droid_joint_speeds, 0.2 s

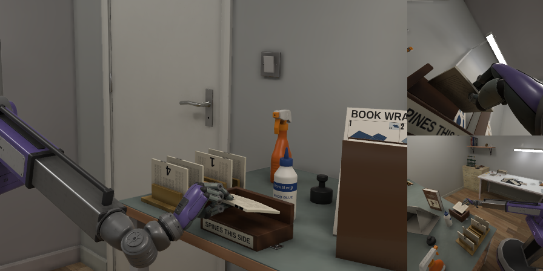R joints 24 74 263 123 -80 -117, 847 -133 105, 73 67 -16, 9 13 99, 1, tips 16 38 121, 23 54 121, 8 54 122, -8 28 65, -17 31 56. Torso joints 655. Base. Camera 1195 -1304 487, -32 93 -19, 94 33 1

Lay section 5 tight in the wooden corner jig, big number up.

[-0.01, -0.16, 0.023, 0.29, -0.17, -0.15, 1.00, 0.000, 0.000, 0.000, 0.000, 0.000, 0.000, 0.000, 0.000, 0.000, 0.000, 0.000, 0.000, 0.000, 0.000, 0.000, 0.000, 0.000, 0.000, 0.00]
